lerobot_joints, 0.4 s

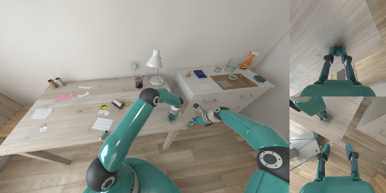R joints -10 55 76 2 42 -67, 609 -22 111, 10 38 -92, 96 -27 0, 48. L joints -6 62 77 -29 46 30, 590 120 20, 3 0 -100, 5 -100 0, 19. Torso joints 524. Camera 125 48 751, 54 41 -73, 60 -80 0
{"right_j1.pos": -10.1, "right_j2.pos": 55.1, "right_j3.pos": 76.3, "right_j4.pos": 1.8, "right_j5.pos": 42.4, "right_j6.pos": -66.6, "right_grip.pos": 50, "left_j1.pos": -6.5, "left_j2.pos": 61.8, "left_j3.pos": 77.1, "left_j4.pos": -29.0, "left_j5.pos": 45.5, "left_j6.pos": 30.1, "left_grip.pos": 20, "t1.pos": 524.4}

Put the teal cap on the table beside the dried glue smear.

{"right_j1.pos": -10.1, "right_j2.pos": 55.1, "right_j3.pos": 76.4, "right_j4.pos": 1.8, "right_j5.pos": 42.4, "right_j6.pos": -66.6, "right_grip.pos": 50, "left_j1.pos": -6.5, "left_j2.pos": 61.7, "left_j3.pos": 77.1, "left_j4.pos": -29.0, "left_j5.pos": 45.5, "left_j6.pos": 30.2, "left_grip.pos": 42, "t1.pos": 524.4}
